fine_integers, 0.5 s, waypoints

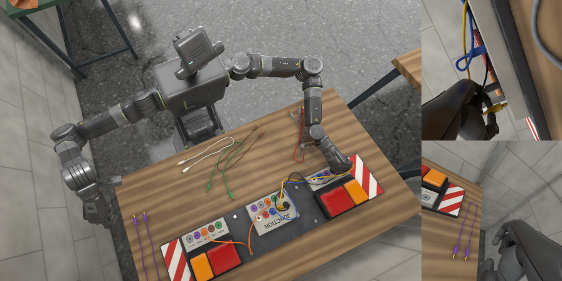R 422 -469 1042, 0 0 -100, 92 -38 0, 15, tips 17 26 107, 17 68 108, 6 43 74, -10 40 66, -22 39 59. L 645 498 905, 53 80 -29, -85 52 -11, 0, tips 16 -37 106, 18 -58 108, 6 -45 63, -10 -44 56, -22 -42 50. Base. Camera 554 -107 1781, -30 9 -95, 40 91 -4
42154,-46899,104220,-26115,-17425,34,1463,1719,2591,10654,1709,6798,10778,634,4311,7425,-981,4013,6597,-2156,3889,5938,64517,49810,90534,-9967,16306,5993,12,1633,-3678,10566,1826,-5837,10789,648,-4542,6291,-1019,-4372,5561,-2196,-4228,5038,0,0,0

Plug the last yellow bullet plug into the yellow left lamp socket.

42168,-46881,104224,-26122,-17429,31,1475,1732,2526,10668,1696,6801,10781,632,4313,7419,-987,4014,6569,-2116,3878,5853,63883,49137,90099,-9841,16763,6117,0,2246,-6457,8473,2526,-3229,8691,641,-4509,6192,-1029,-4376,5548,-2151,-4227,5052,-5,13,-2
